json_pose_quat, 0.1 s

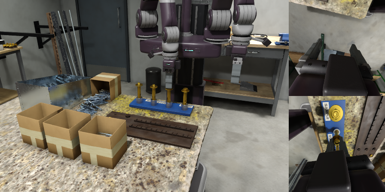R 345 30 128, 1 0 -100, 99 15 1, 18. L 388 305 214, 0 0 -100, -100 0 0, 94. Base. Camera 1328 311 509, -85 -35 -39, -37 93 -2
{"right": {"position": [0.345, 0.030, 0.128], "rotation": [0.003, 0.651, 0.759, 0.005], "gripper": 0.018}, "left": {"position": [0.388, 0.305, 0.214], "rotation": [0.000, -0.709, 0.705, -0.002], "gripper": 0.094}, "base": [0.000, 0.000, 0.000]}

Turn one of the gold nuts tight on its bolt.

{"right": {"rotation": [-0.001, 0.817, 0.576, 0.005], "gripper": 0.011}}
